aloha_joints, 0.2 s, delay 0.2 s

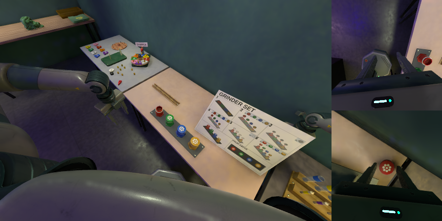R joints 74 74 -108 81 -89 56 -157, 494 -638 820, 0 0 -100, -27 -96 0, 74. L joints 93 67 -111 137 -103 76 -41, 406 322 973, 1 -1 -100, 93 -38 1, 74. Torso joints 803. Base. Head 10 55. Camera 126 12 1517, 56 10 -82, 17 -98 0
[1.622, 1.173, -1.934, 2.389, -1.798, 1.332, -0.720, 0.58, 1.290, 1.292, -1.884, 1.418, -1.559, 0.980, -2.737, 0.58, 0.803, 0.000, 0.000, 0.000, 0.175, 0.959]

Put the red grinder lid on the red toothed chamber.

[1.622, 1.173, -1.934, 2.389, -1.798, 1.332, -0.720, 0.58, 1.276, 1.285, -1.886, 1.409, -1.560, 0.965, -2.736, 0.58, 0.803, 0.000, 0.000, 0.000, 0.175, 0.959]
